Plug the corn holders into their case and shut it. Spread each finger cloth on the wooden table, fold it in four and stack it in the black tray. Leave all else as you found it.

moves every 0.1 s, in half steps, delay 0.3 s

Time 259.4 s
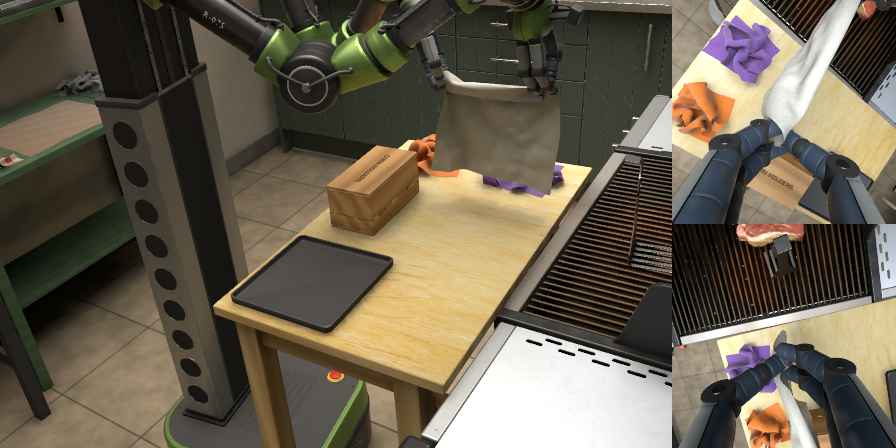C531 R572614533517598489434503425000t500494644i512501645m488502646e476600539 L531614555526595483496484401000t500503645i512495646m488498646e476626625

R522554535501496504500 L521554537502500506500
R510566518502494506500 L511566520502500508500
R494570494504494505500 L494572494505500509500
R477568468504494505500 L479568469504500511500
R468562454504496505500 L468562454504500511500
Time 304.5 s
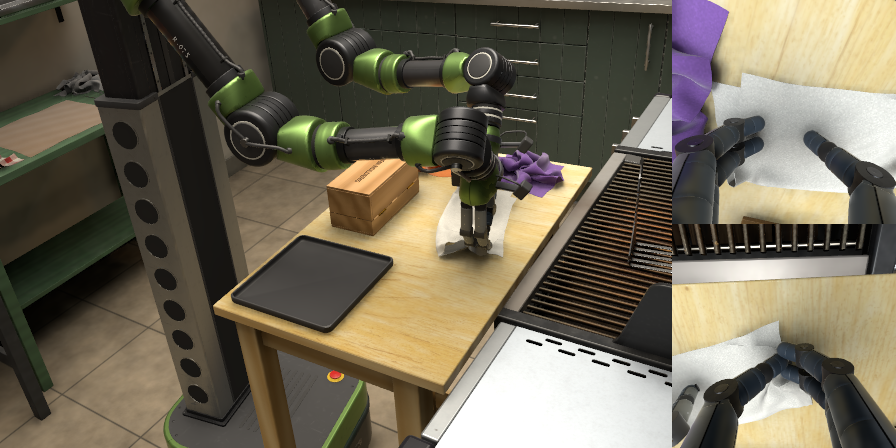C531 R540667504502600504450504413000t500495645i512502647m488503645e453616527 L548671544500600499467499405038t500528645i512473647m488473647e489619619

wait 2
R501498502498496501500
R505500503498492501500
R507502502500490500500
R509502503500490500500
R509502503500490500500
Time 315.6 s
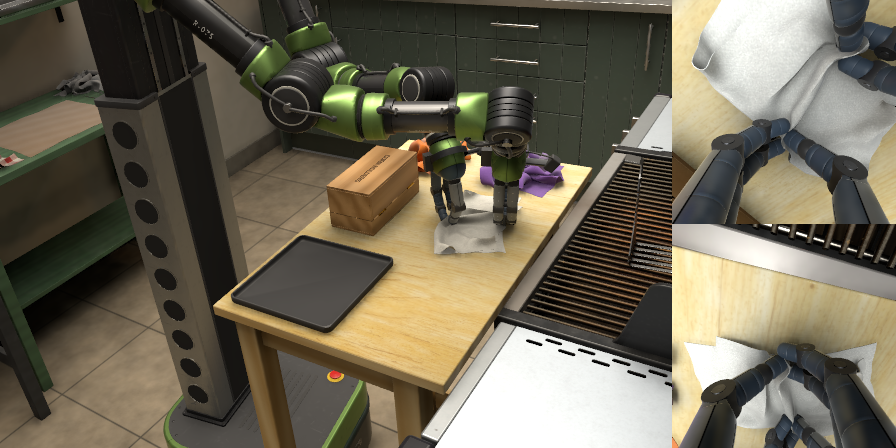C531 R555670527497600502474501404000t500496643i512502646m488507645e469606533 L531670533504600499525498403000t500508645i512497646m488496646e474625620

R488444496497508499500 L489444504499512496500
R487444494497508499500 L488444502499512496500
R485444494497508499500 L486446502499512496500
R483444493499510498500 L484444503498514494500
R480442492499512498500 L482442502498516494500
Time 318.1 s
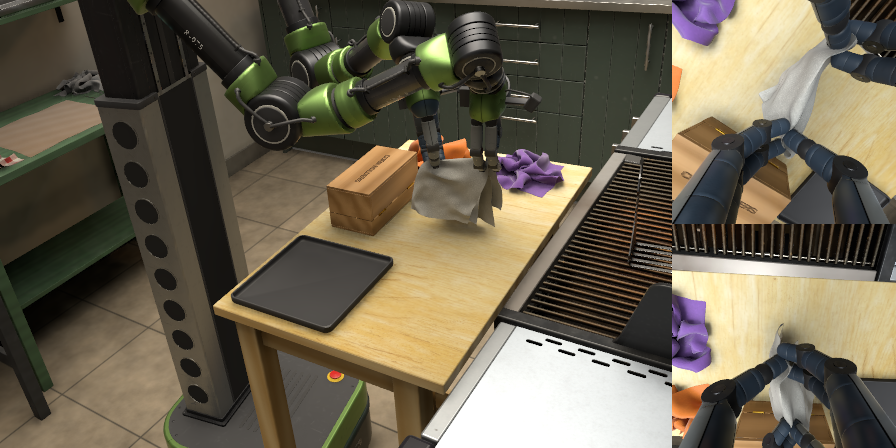C531 R547641523502600499458500409000t500496643i512502646m488507645e461613533 L525641533512599494499494400000t500508645i512497646m488496646e474624619

hold
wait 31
L499502503499504498500
R499500503 L498506501499506498500
L500508500499508496500
R499502503 L501508502499508496500
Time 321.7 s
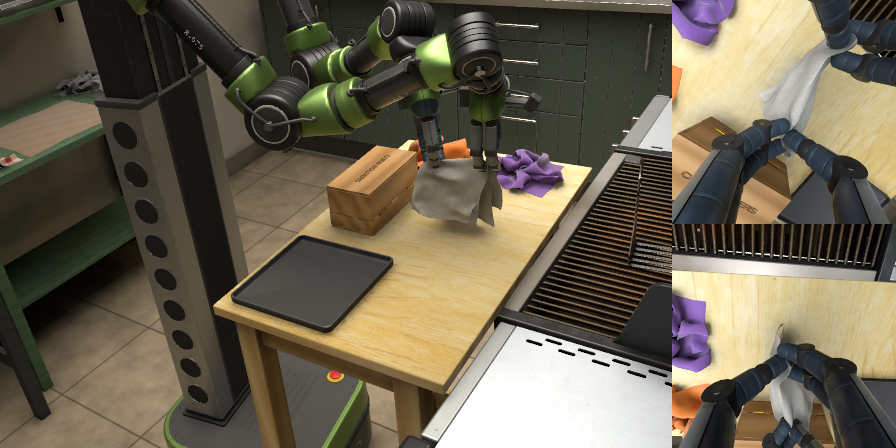C531 R547641523502600499458500409000t500496643i512502646m488507645e461613533 L525641533512599494499494400000t500508645i512497646m488496646e474624619

L501510502499508496500
L501510502499510498500
R498500501 L500510500499510498500
R498502501 L498510501499510498500
L499510503499508496500
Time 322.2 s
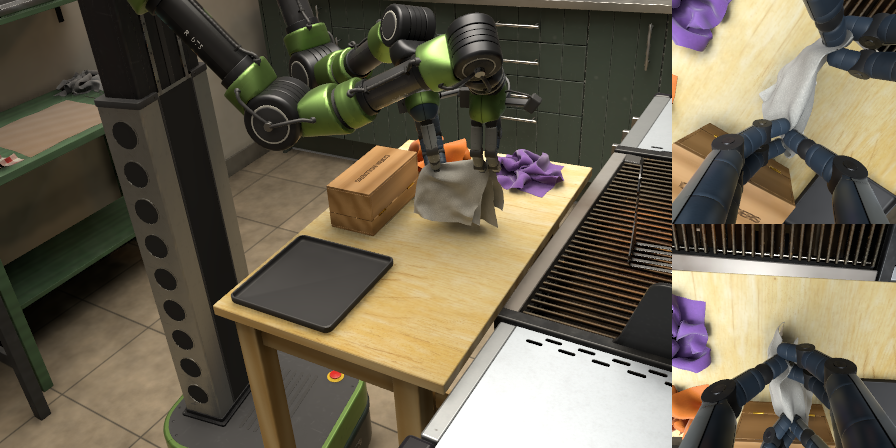C531 R547642523502600499458500409000t500496643i512502646m488507645e461613534 L525644533514599493493494400000t500508645i512497646m488496646e473625620

L499510503499508496500
R499500503 L501510502499508496500
R499500503 L500510500499510498500
R499502503 L500510500499510498500
L500510500499510496500
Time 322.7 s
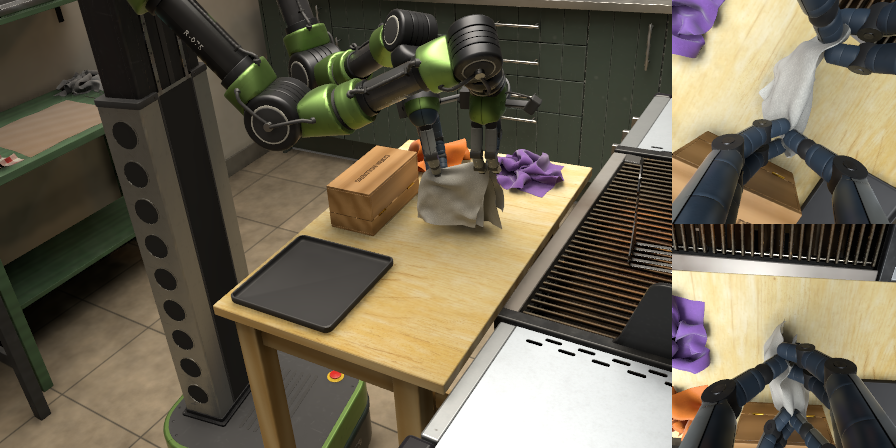C531 R547642523502600499458500409000t500496643i512502646m488507645e460613534 L526646533516598491486493401000t500508645i512497646m488496646e473625621

L499512503497510497500
R498500501 L499510503
L499508503499506498500
hold
hold
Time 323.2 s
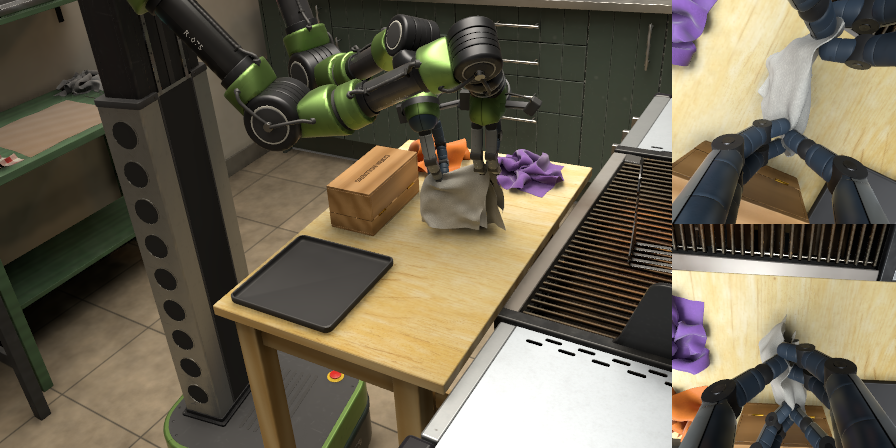C531 R547643523502600499458500409000t500496643i512502646m488507645e460613534 L526648533517598489480493402000t500508645i512497646m488496646e473626622

L498498501
R499498503
hold
hold
Li500525485m500525485
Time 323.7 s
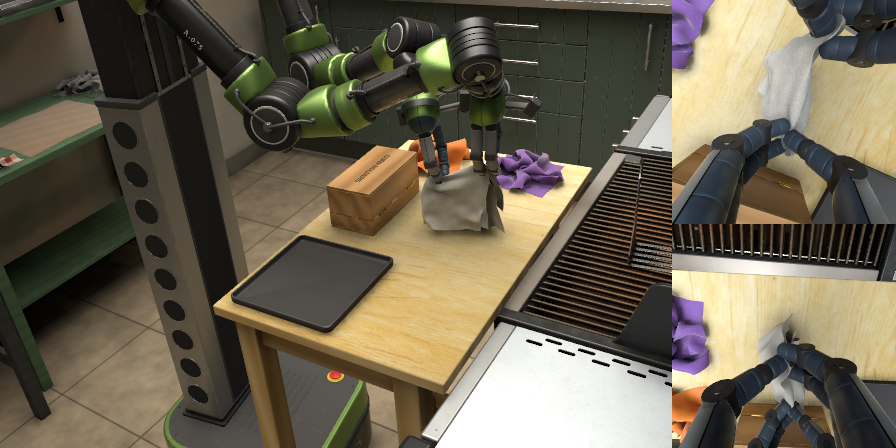C531 R547643523502600499458500409000t500496643i512502646m488507645e460613534 L526649533518598489478493403000t500508645i512497646m488496646e473626622

Lt500475484i500519489m500519489
Lt500491494i500503496m500504496
Lt500505500i500491500m500492500
Lt500508501i500489501m500490501
Lt500509502i500489501m500490501
Li500494500m500495500
Lt500501500i500498500
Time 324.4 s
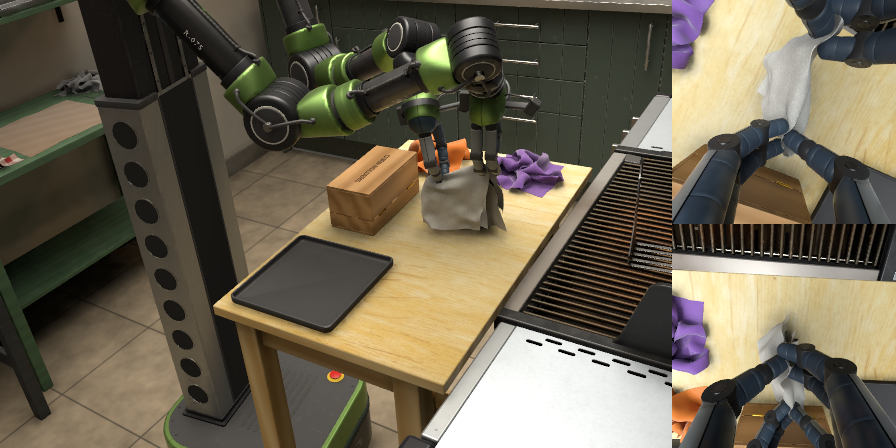C531 R547643523502600499458500409000t500496643i512502646m488507645e460613534 L526649533517598489478493403000t500508644i512495645m488494646e473626622

hold
Lm500501500
Li500501500
hold
hold
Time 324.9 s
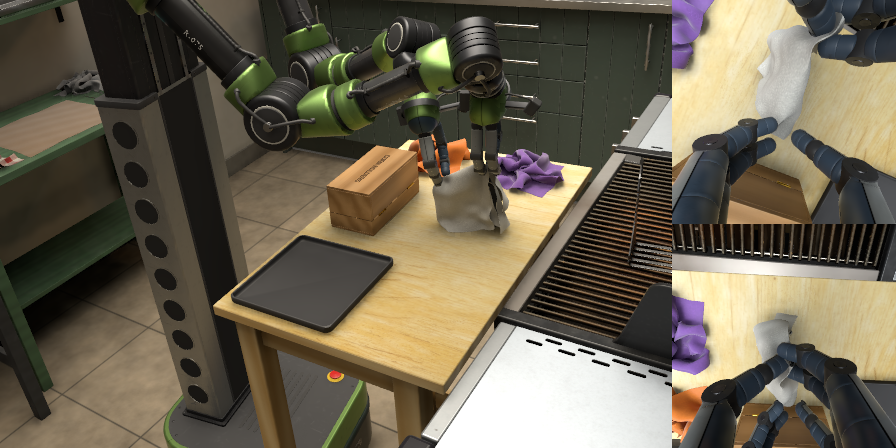C531 R547643523502600499458500409000t500496643i512502646m488507645e460613534 L526649533517598489478493403013t500516645i512485646m488485646e473626622

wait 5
L499500503499502498500t500508500i500492500m500491500
Lt500509500i500491500
L499500503499504496500t500507500
L499498503499504496500
L499498503500504494500
L499500503500504494500
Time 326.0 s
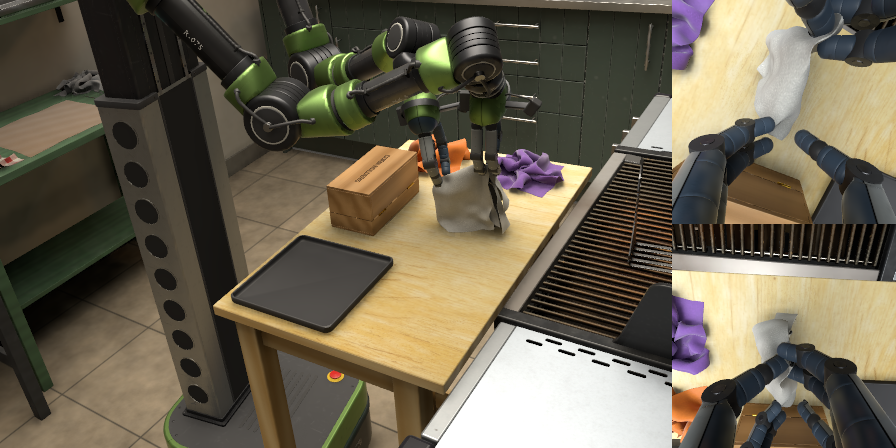C531 R547643523502600499458500409000t500496643i512502646m488507645e460613534 L526649533518598488477493403026t500522645i512479646m488479646e472626622

hold
L499500503499504496500
L499500503499504496500
L499500503500504494500
L499500503500504494500
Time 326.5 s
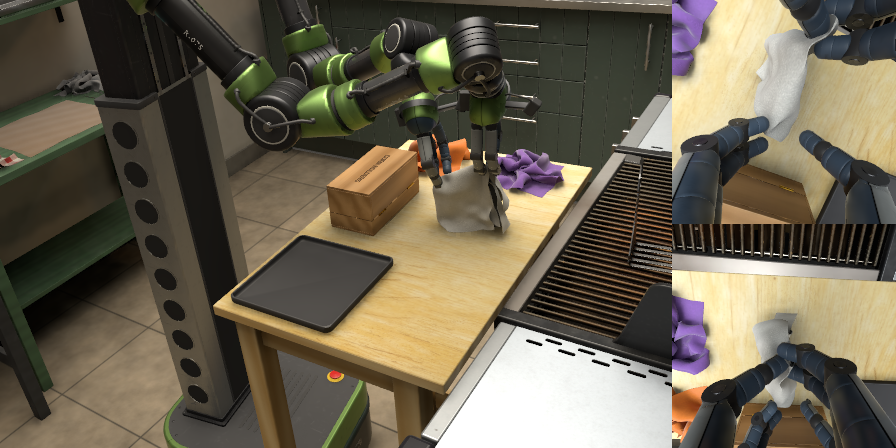C531 R547643523502600499458500409000t500496643i512502646m488507645e460613534 L526649533521597488474493404029t500524645i512477646m488477646e472626623

L499498503500504494500
L501498502501504496500
L501498502499504496500
L501500502499504496500
L499500503498504494500
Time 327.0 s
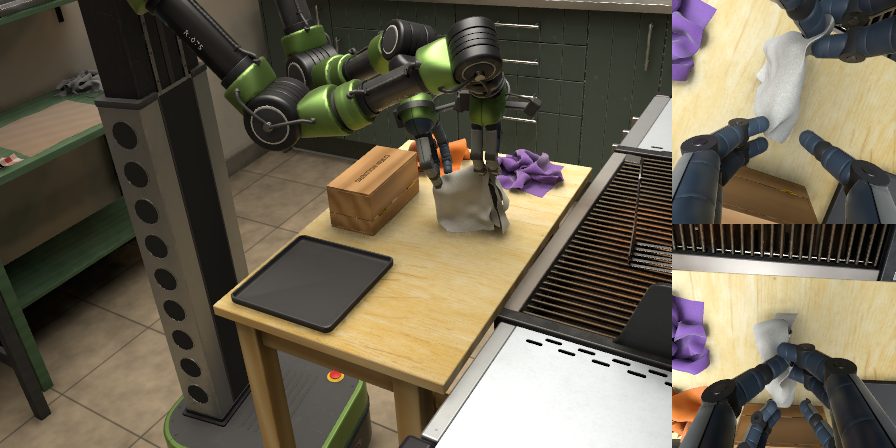C531 R547643523502600499458500409000t500496643i512502646m488507645e460613534 L526649533524596487471494404029t500524645i512477646m488477646e471627624

L501502502500504494500
L501502502500504494500
L502506499501504496500
L502508499501504496500
L502508499500506494500
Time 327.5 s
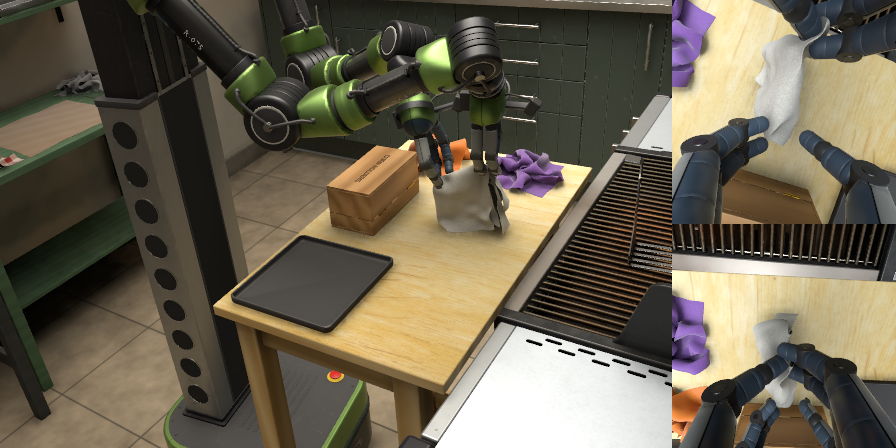C531 R547643523502600499458500409000t500496643i512502646m488507645e460613534 L527649533527595486468495405029t500524645i512477646m488477646e471627624

L503508501
L501508502498504494500
L503510501498504494500
L503510501500506494500
L503510501500506494500
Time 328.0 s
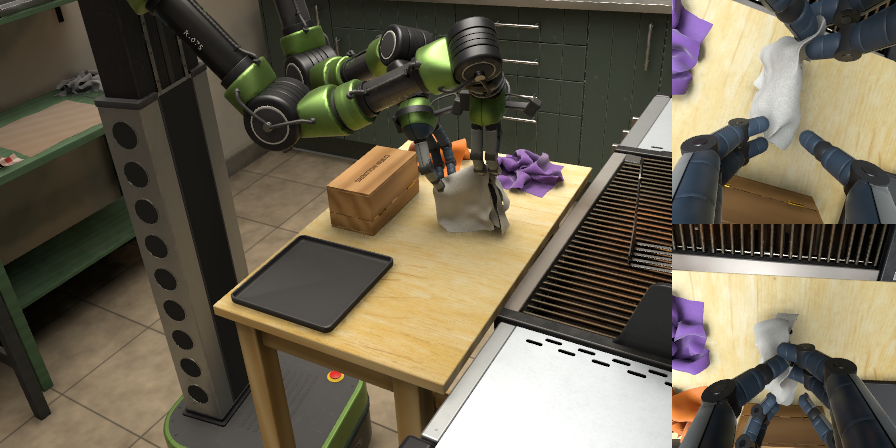C531 R547643523502600499458500409000t500496643i512502646m488507645e460613534 L528651533530594485465496406029t500524645i512477646m488477646e470627625

hold
hold
hold
hold
hold
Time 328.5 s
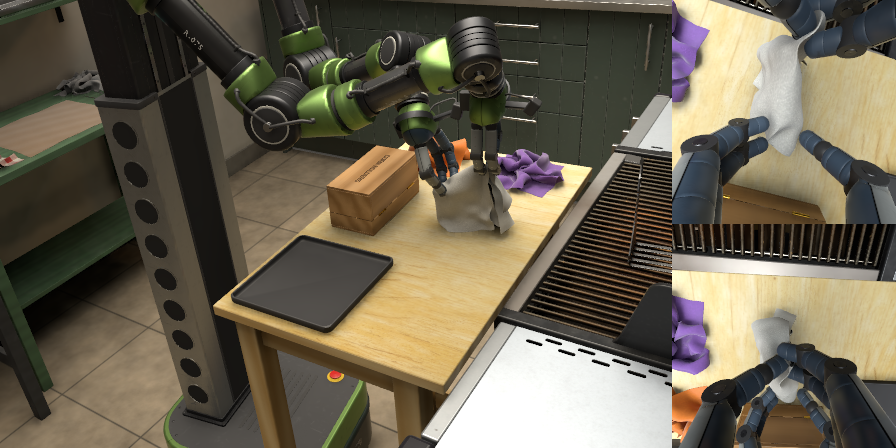C531 R547643523502600499458500409000t500496643i512502646m488507645e460613534 L529653533533593484462497408029t500524645i512477646m488477646e469628626

Lt500497500i500503500m500503500
Lt500495500i500504500m500504500
Li500504500m500504500
Lt500495500i500504500m500504500
Lt500495500i500504500m500504500
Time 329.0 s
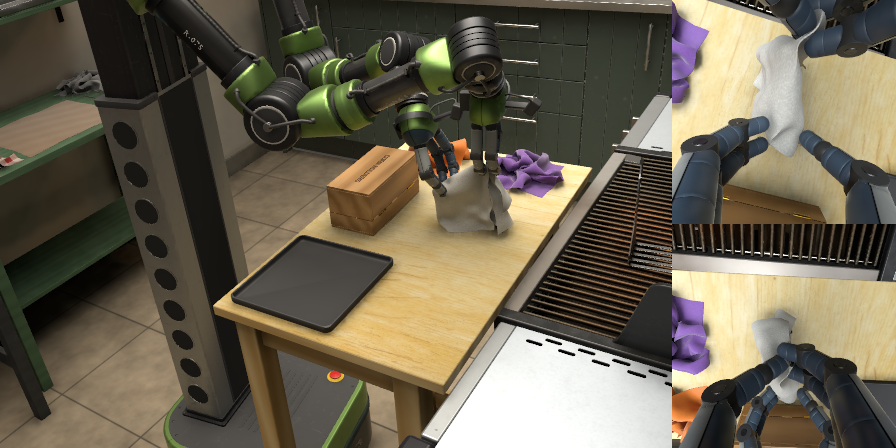C531 R547643523502600499458500409000t500496643i512502646m488507645e460613534 L529653533533593484462497408029t500523645i512478646m488478646e469628626

Lt500495500i500504500m500504500
Lt500495500i500504500m500504500
Lt500495500i500504500m500504500
Lt500495500i500504500m500504500
Lt500495500i500505500m500504500
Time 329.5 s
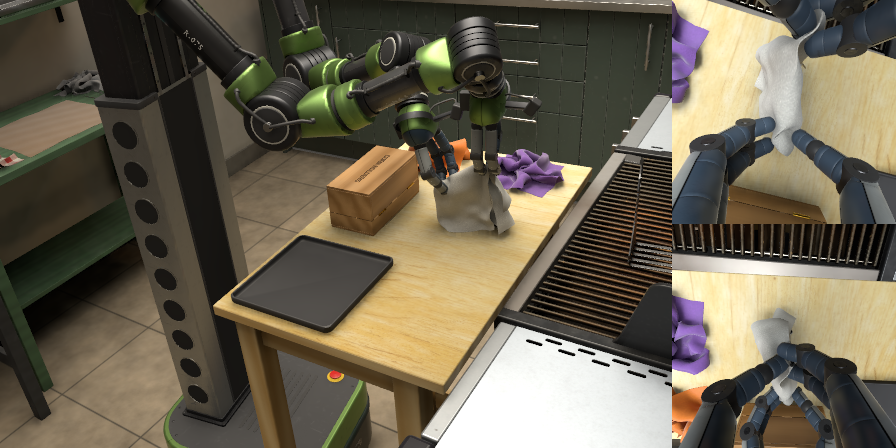C531 R547643523502600499458500409000t500496643i512502646m488507645e460613534 L529653533533593484462497408015t500516645i512484646m488484646e469628626

Lt500495500i500505500m500505500
Lt500495500i500505500m500505500
Lt500495500i500505500m500505500
Lt500494500i500506500m500505500
Lt500494499i500506499m500506499
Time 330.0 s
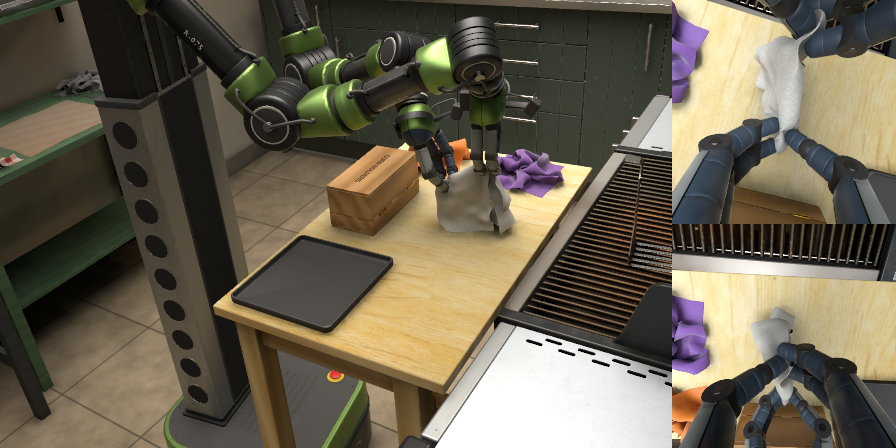C531 R547643523502600499458500409000t500496643i512502646m488507645e460613534 L529653533533593484462497408002t500509646i512489647m488489647e469628626

Li500507499m500507499
Lt500497498i500508498m500507499
Lt500490496i500508497m500506497
Lt500477487i500517491m500516491
Lt500466478i500526485m500524486
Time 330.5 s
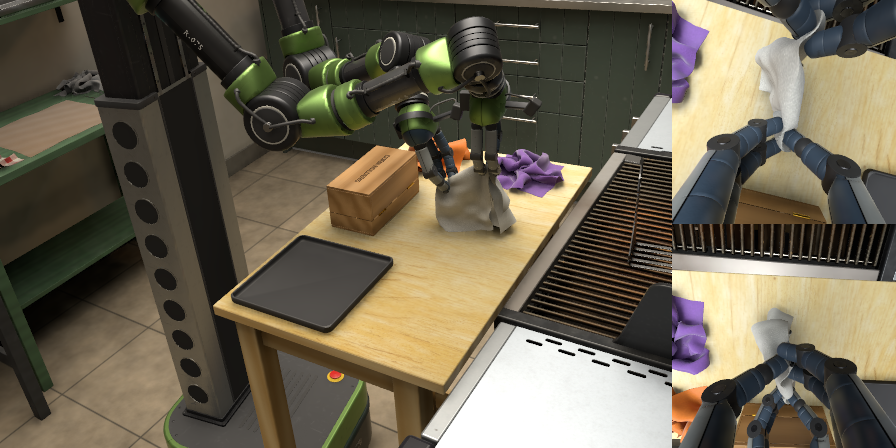C531 R547643523502600499458500409000t500496643i512502646m488507645e460613534 L529653533533593484462497408000t500506647i512492648m488493648e469628626

Lt500464473i500529482m500527483
Lt500464474m500527484
Li500529483
Lt500465475
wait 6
R498494501 L496486501498496501500
R498492501500502500500 L492474502496494501500
R498488501 L490462503496490501500
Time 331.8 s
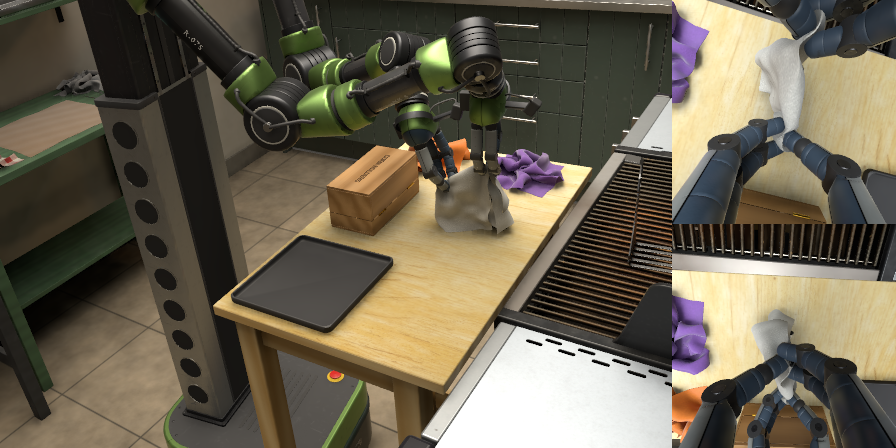C531 R547643523502600499458500409000t500496643i512502646m488507645e460613534 L529653533533593484462497408000t500505646i512493647m488495647e469628626

R497486503 L489456504496488501500
R497486503498502501500 L489454504496488501500
R497486503 L489452504496488501500
R498486501500502500500 L490456503496488501500
R498488501500502500500 L490460503496490501500
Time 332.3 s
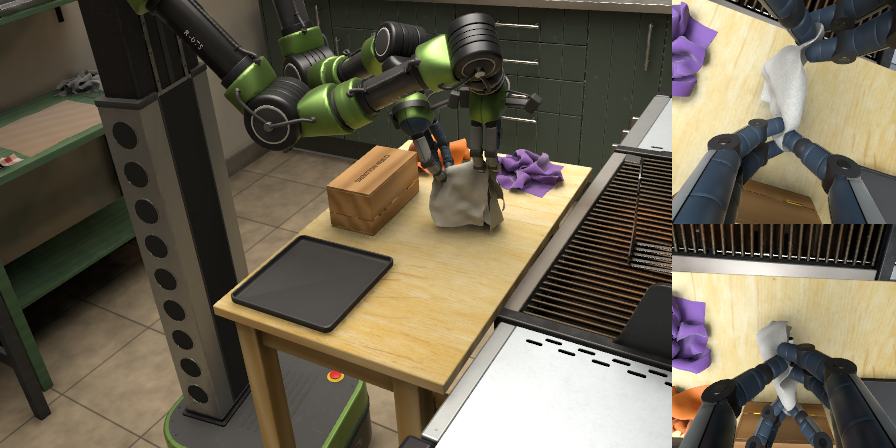C531 R547641523502600499457500410000t500496643i512502646m488507645e461613533 L527647533534593483467495406000t500505646i512493647m488495647e469628626

L492472502
R499494503 L494484502498496501500
hold
hold
L499498503
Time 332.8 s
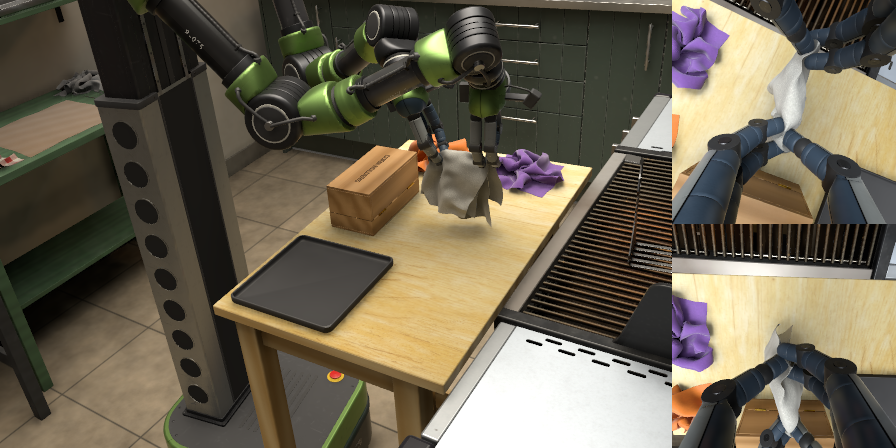C531 R547639523502600499456500410000t500496643i512502646m488507645e461613533 L526639533534593483474492404000t500505646i512493647m488496647e469627625

hold
hold
hold
hold
hold
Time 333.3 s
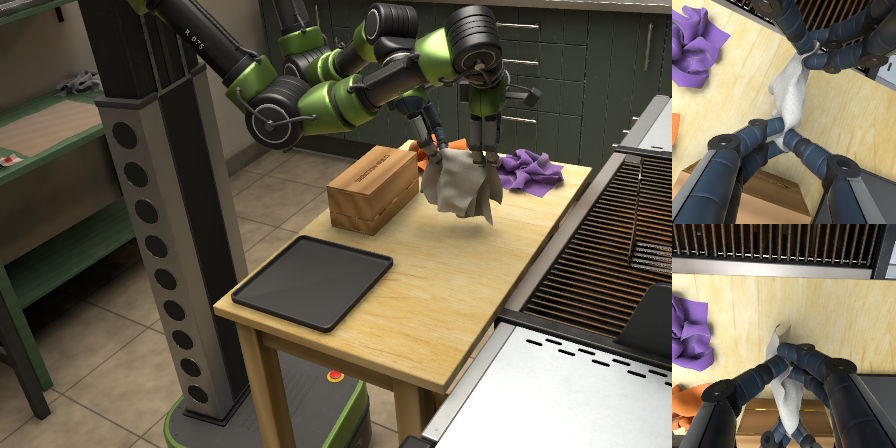C531 R547639523502600499456500410000t500496643i512502646m488507645e461613533 L526639533534593483474492404000t500505646i512493647m488496647e469627625

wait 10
R499512498504502499500 L500510500504502501500
R500524494508504498500 L499524498508506499500
R497538484510506497500 L498538492510506499500
R493544477511508496500 L492546484512508498500
R486548469511508496500 L488546477513506500500
R480546464511506496500 L482544470513506500500
R477544461511504496500 L479542467512504498500
R475544462511504496500 L476542466512504498500
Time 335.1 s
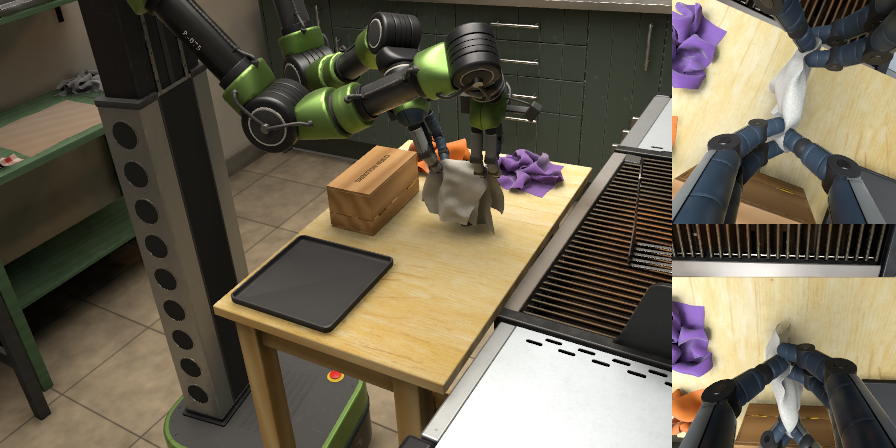C531 R547644521503600504454505412000t500496643i512502646m488507645e459614532 L526645532534593487471497404000t500505646i512493647m488496647e469627623

R474544460511506496500 L476542466512504498500
R474544460511506496500 L475542464514504498500
R472542459513504496500 L475544462514504498500
R472540459513504494500 L474540460516504497500
R472536461513504494500 L475536464516504497500
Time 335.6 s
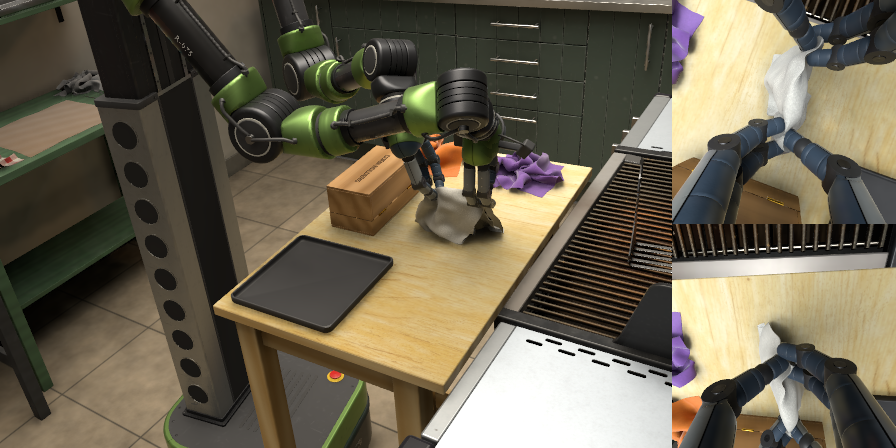C531 R543654513506599512450513414000t500496643i512502646m488507645e454616528 L522654525534594495468507405000t500505646i512493647m488496646e469625618

R476532466513504496500 L477530468514504498500
R479528469511502496500 L478526471512502498500
R480524471511502496500 L481524475512502498500
R480522471510502497500 L481522473510502499500
R479520473510502497500 L481520475508502499500
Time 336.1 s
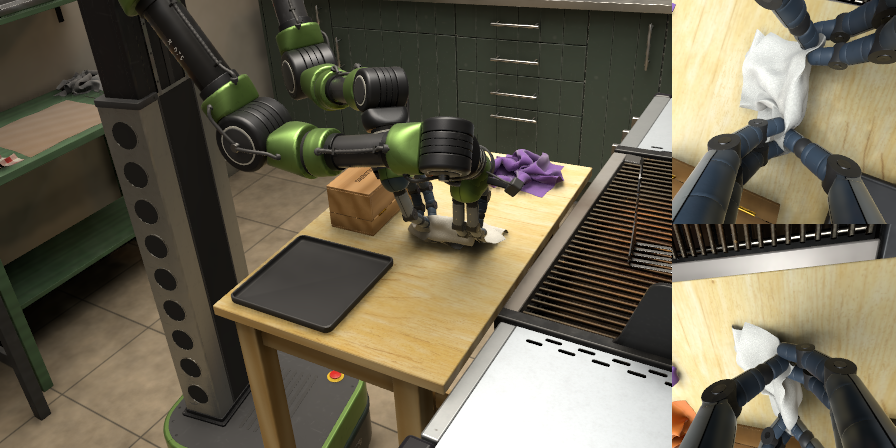C531 R537663505509597522448523418000t500496643i512502646m488507645e450617524 L517663517536593505466518408000t500505646i512493647m488496646e469621610

R481516475 L482516477
R483510480 L483512480502500499500
R490504489
R494500496 L494500496500500500500
hold
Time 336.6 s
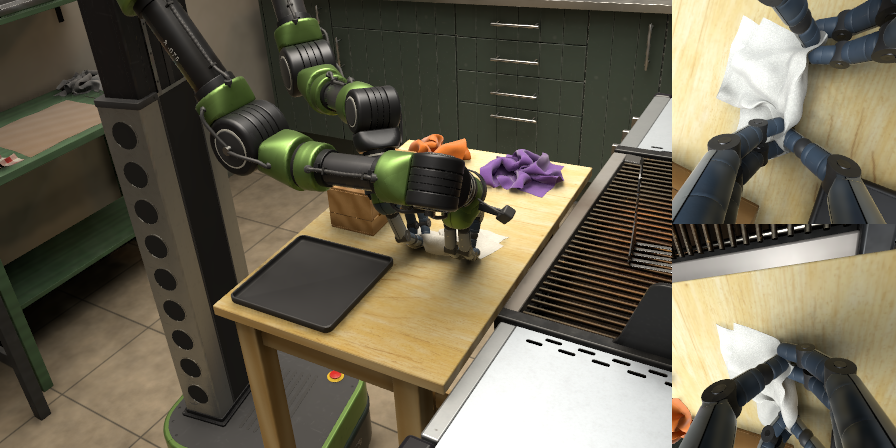C531 R534668498512595529448531420000t500496643i512502646m488507645e448617520 L513668511537592511465525410000t500505646i512493647m488496646e469617602

hold
hold
hold
hold
hold
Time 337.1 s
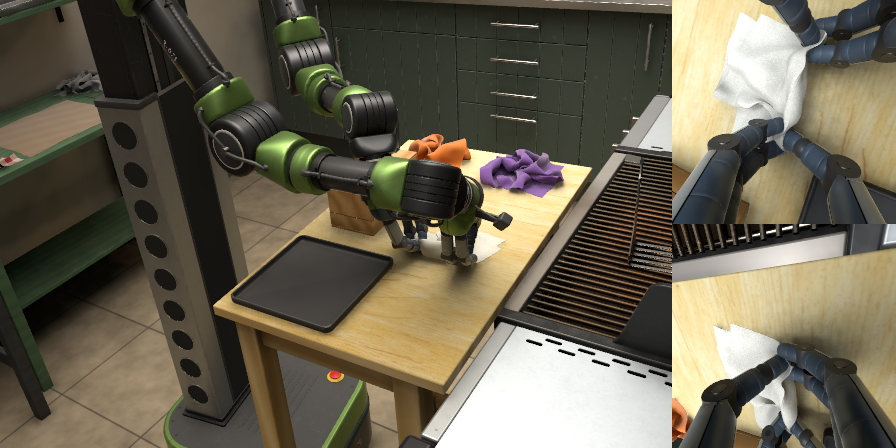C531 R532668496512595529448531420000t500496643i512502646m488507645e448616519 L512668509537592512465525410000t500505646i512493647m488496646e469616601

R499498504
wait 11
R498496501t500525483i500477486 Lt500466476i500528484m500525485
Rt500515490i500487492m500486493 L496498501t500477484i500518489m500515490
R497496499t500495500i500507499m500504499 L496498499t500501496i500498497m500495498
R496496499t500480503i500519501m500516501 Lt500519499i500484499m500481500
R496498499t500477504i500522502m500519502 L497496497t500522500i500481500m500479501
R496498499t500481503i500519502 Lt500520501i500483501m500482501
R496498499t500492501i500509501m500507501 L495496497t500508501i500493501m500492501
